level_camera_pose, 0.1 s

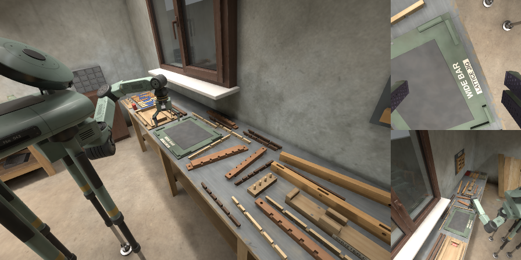R -224 487 919, -1 100 0, -99 -1 -15, 120. Base. Camera 672, -6 52 85, 99 12 0
R444622480499600500401499485120 B500500500

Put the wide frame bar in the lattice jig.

R455625474500600500410500457120
